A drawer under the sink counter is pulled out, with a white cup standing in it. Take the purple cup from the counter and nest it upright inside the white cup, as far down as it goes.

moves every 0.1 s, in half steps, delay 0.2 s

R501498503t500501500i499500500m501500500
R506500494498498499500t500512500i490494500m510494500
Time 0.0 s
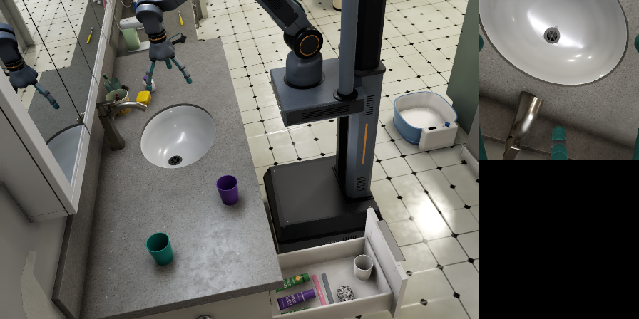C544 R412703574500600500513500401142t500418647i571541647m429541647e484620599

R514504481496496499500
R525510460494492498500t500510499i491495499m509495499
R538516441494488498500t500507499i491495499m509495499
R549520419492486498500t500506500i490495500m510495500
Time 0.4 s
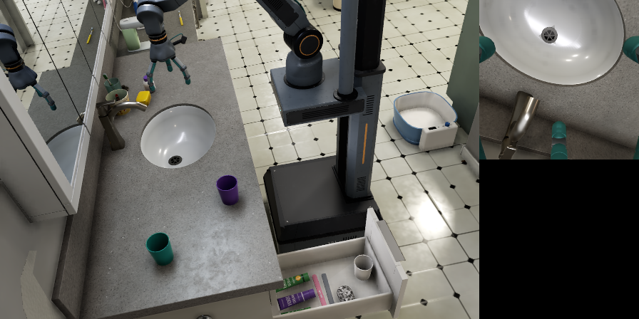C544 R414703571501600498515498401123t500430647i560535647m440535647e485619598

R560524404492484499500t500505500i490494500m510494500
R565526393490484499500t500506500i489494500m511494500
R569528390490482499500t500507500i490494500m510494500
R569530390489482496500t500508500i490494500m510494500
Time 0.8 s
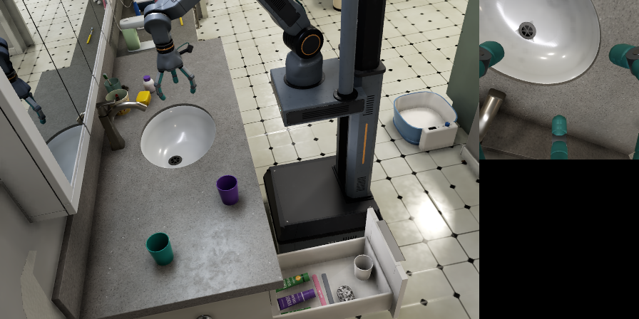C544 R423708556502600494523494403099t500438646i548528647m452528647e488619593

R570532390489482496500t500509500i490494500m510494500
R569532390489482496500t500509500i490494500m510494500
R569532390489480496500t500509500i496497500m504497500
R569536390489480496500t500511500i496497500m504497500
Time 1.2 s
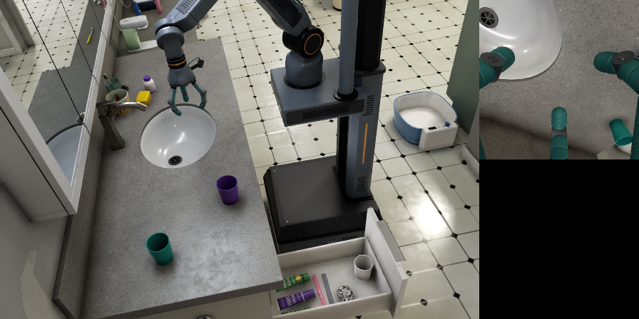C544 R434713537504599489533488406073t500449646i536521647m464521647e491619585

R568540391489482496500t500512500i497498500m504498500
R567542393489482496500t500501500i496498500
R565546393488484498500t500503499i491495498m509495498
R565548395488484498500t500502500i498499500m502499500
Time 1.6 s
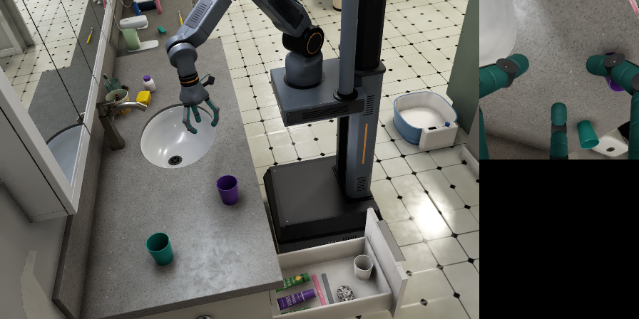C544 R445720518508598484543482411059t500460647i532518647m469518647e492623576

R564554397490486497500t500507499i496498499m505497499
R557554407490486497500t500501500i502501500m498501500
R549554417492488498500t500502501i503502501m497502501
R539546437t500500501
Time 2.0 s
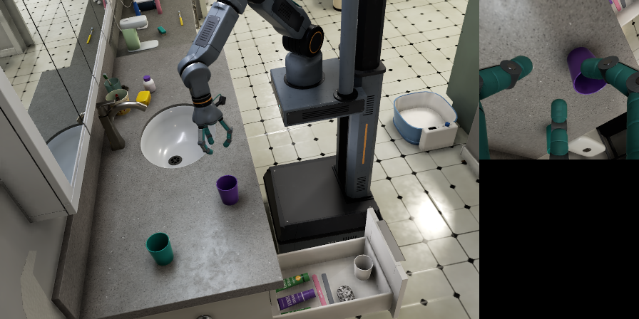C544 R456729500510597480550477417049t500464646i527516646m473515646e493629566

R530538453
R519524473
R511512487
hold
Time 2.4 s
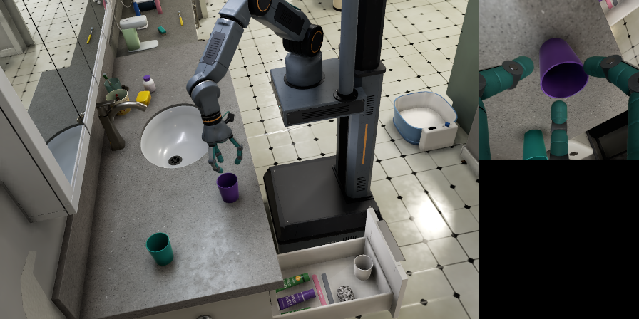C544 R462736490512597478553475419054t500464647i530518647m470517647e493634559

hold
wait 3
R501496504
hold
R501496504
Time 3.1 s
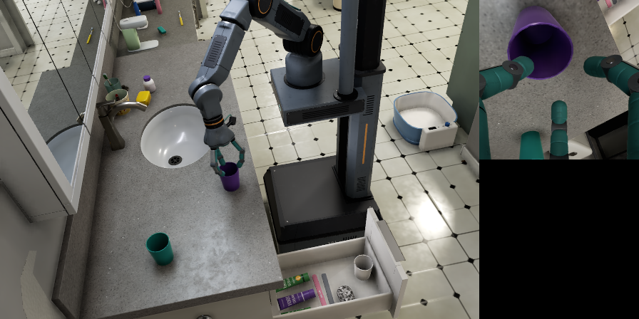C544 R462737490512597478553475419054t500464647i530518647m470518647e494634558

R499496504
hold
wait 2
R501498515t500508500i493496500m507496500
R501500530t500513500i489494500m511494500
